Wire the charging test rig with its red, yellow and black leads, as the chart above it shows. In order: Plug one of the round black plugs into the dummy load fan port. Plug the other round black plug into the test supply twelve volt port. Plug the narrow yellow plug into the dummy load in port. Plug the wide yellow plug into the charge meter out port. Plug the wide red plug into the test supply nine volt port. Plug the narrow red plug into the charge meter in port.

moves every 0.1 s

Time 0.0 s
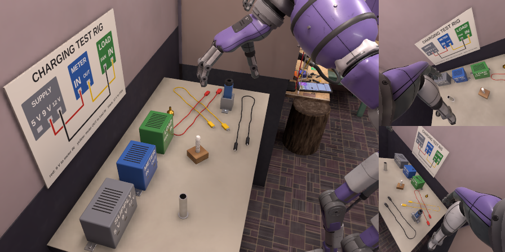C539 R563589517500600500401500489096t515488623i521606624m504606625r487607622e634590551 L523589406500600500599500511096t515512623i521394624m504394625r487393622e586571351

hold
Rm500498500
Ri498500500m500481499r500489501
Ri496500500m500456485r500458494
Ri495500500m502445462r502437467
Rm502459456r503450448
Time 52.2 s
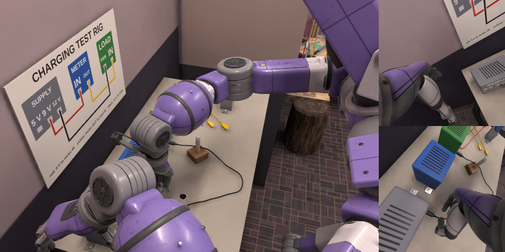C539 R476665381480584449530555578009t518530606i518564607m506543574r490540566e531609435 L453633332500600500599500488096t515512623i521394624m504394625r487393622e525613278

R509484522504483499500
R509486524504482499500
R510486525504482499500e505487523
R510488525504483499500e506487523
R510489525504483499500
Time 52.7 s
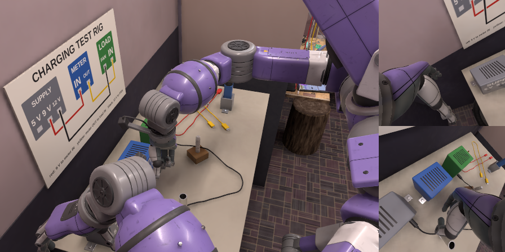C539 R482658394498588452503548588009t518530606i518564607m506543574r490540566e534602447 L453633332500600500599500488096t515512623i521394624m504394625r487393622e525613278

R510492524504482499500
R510493524505482500500
R510496523504482501500
R509497523504482502500
R510499524504482502500
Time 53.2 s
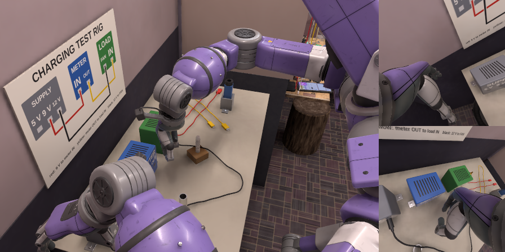C539 R487655408511591461472540587009t518530606i518564607m506543574r490540566e539599459 L453633332500600500599500488096t515512623i521394624m504394625r487393622e525613278

R510500524504483501500
R510500524504483501500e513493520
R510499523504482502500
R511499523504482502500
R511500524504482501500
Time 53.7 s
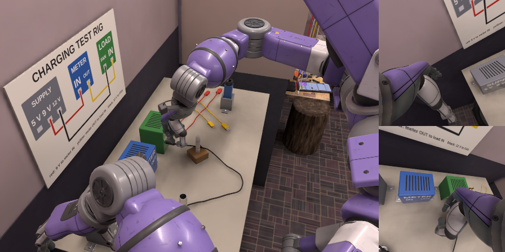C539 R493655421519595473443533575009t518530606i518564607m506543574r490540566e547597472 L453633332500600500599500488096t515512623i521394624m504394625r487393622e525613278

R510500524504483501500
R510500524503483502500
R511500523502483503500
R512500524502482504500
R511500524502482504500e528497522
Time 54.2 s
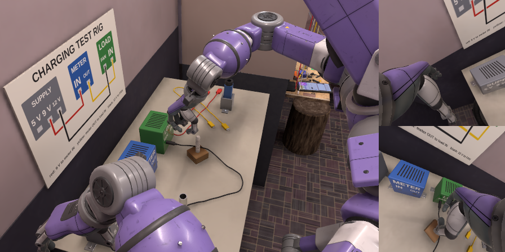C539 R499655435521597485420525554009t518530606i518564607m506543574r490540566e558597484 L453633332500600500599500488096t515512623i521394624m504394625r487393622e525613278

R511500524502482504500
R511500524501482504500
R512500524501482504500
R512499524501482504500
R511500524502483504500
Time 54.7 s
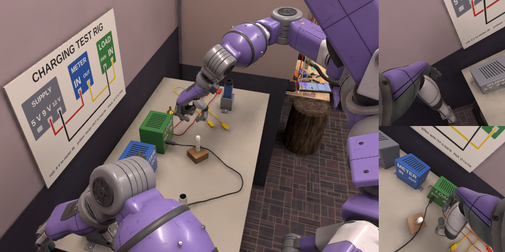C539 R505655448516598495404517524009t518530606i518564607m506543574r490540566e576597494 L453633332500600500599500488096t515512623i521394624m504394625r487393622e525613278

R511502524502483504500
R511504523501483503500
R512506524500482503500
R512508525500482504500
R512512525500482505500
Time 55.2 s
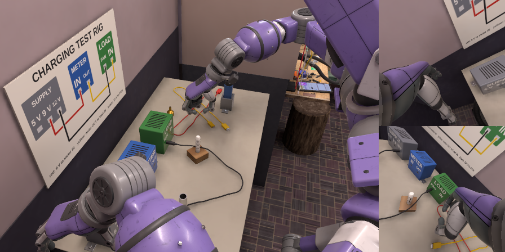C539 R511658462510600501401510492009t518530606i518564607m506543574r490540566e594599500 L453633332500600500599500488096t515512623i521394624m504394625r487393622e525613278

R512515525499483504500
R512517526499482504500
R512518525499482504500
R511518524499483504500
R509515522499485504500
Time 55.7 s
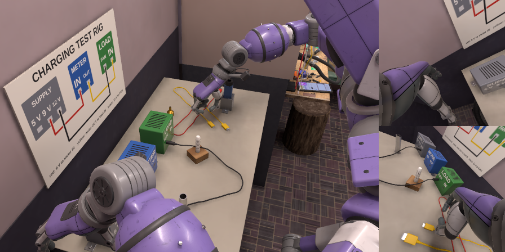C539 R516667475502600500408502461009t518530606i518564607m506543574r490540566e607602501 L453633332500600500599500488096t515512623i521394624m504394625r487393622e525613278

R507511516499488503500
R505508511500492502500
R502503505
hold
R500500500
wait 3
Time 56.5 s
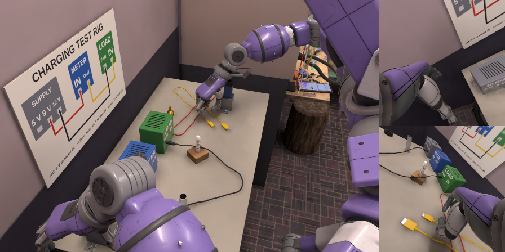C539 R518670479500600500412500452009t518530606i518564607m506543574r490540566e609603501 L453633332500600500599500488096t515512623i521394624m504394625r487393622e525613278

hold
R501500499
R501501499500499500500
hold
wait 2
R500506501
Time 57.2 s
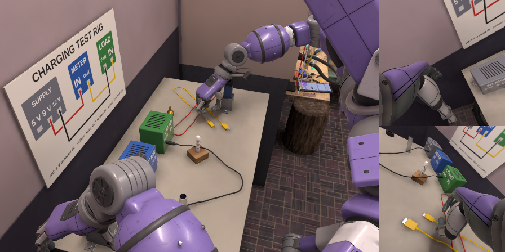C539 R518670479500600500413500451009t518530606i518564607m506543574r490540566e609603501 L453633332500600500599500488096t515512623i521394624m504394625r487393622e525613278

R499513501500499499500
R499521501500497499500
R499525500500497500500e491504500
R500520500
R500512501
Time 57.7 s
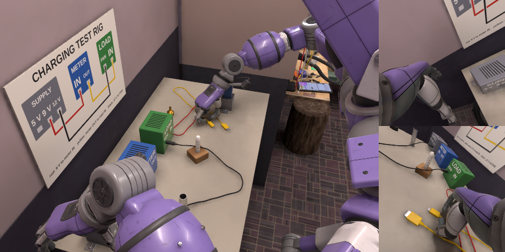C539 R518680479500600500414500448009t518530606i518564607m506543574r490540566e605605501 L453633332500600500599500488096t515512623i521394624m504394625r487393622e525614278

R500507501
R500506500
hold
hold
Ri500500501
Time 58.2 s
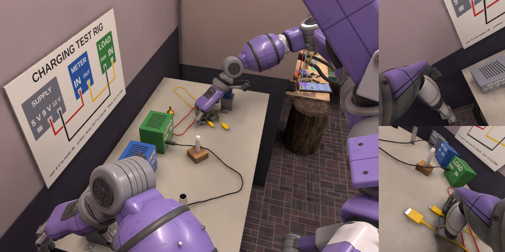C539 R518683479500600500414500448008t518530606i518564607m506543574r490540566e605606501 L453633332500600500599500488096t515512623i521394624m504394625r487393622e525613278

hold
Rt500502500i500498501
Rt500505500i500495500
hold
Ri501495500
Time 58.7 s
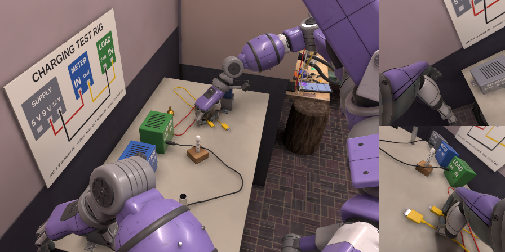C539 R518682479500600500414500448003t518534606i518560607m506543574r490540566e605606501 L453633332500600500599500488096t515512623i521394624m504394625r487393622e525613278

Ri501496500
Rt500501500i501496501
R500501500t500502500i500496501
Rt500503500i500496500
Rt500503500i500495500
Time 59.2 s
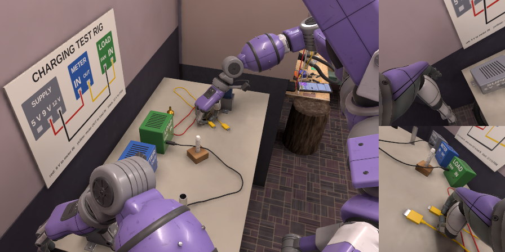C539 R518682479500600500414500448000t518536607i519554608m506543574r490540566e605606501 L453633332500600500599500488096t515512623i521394624m504394625r487393622e525613278

Rt500500499i500499499
Rt501504497i501495498m500500498r500500498
Rt501507496i502493496m500500497r500500497
Ri501493497m500500497
Rm500500497r500500497
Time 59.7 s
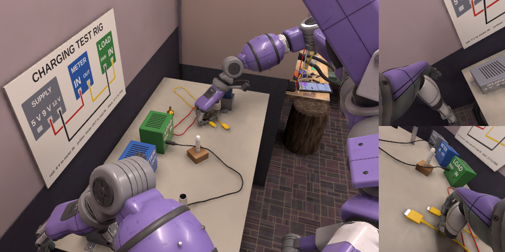C539 R518683479500600500414500448000t518537606i520552607m506544571r490540563e605606501 L453633332500600500599500488096t515512623i521394624m504394625r487393622e525613278

Rm500500497r500500497
Rm500500497
Rm500500497r500500497
R500499500
R500494500t501507497m500500497r500501497
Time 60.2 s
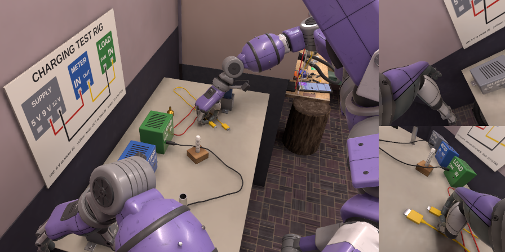C539 R518682479500600500414500448000t518537606i519552607m507544567r490540559e605606501 L453633332500600500599500488096t515512623i521394624m504394625r487393622e525613278

R500487500500501500500
R500482499500505500500m500500497
R500481498500511500500m500501498r500501499
R501485497500515500500
R502487496500517500500
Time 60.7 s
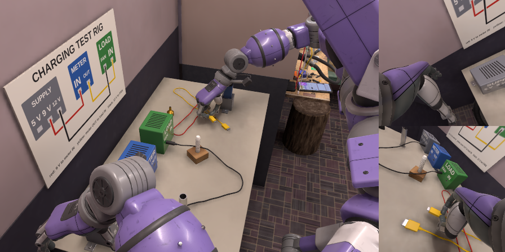C539 R518674478500600500408500461000t517537606i519552608m507544563r490542557e609603501 L453633332500600500599500488096t515512623i521394624m504394625r487393622e525613278

R501488495500518500500
R501489495500518500500
R500490495500518500500
R500490494500519500500
R499492493500519500500
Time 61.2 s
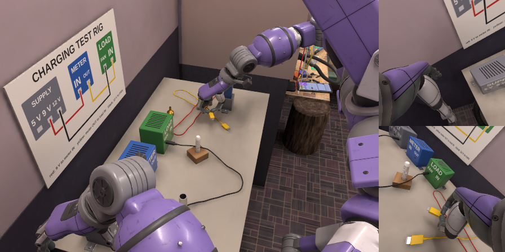C539 R519668476500600500400500494000t517537606i519552608m507545563r490542556e611602501 L453633332500600500599500488096t515512623i521394624m504394625r487393622e525613278

R499494493500518500500
R498495492499518500500
R498495492500519500500e486498500
R498496492500518499500
R497495492500518500500
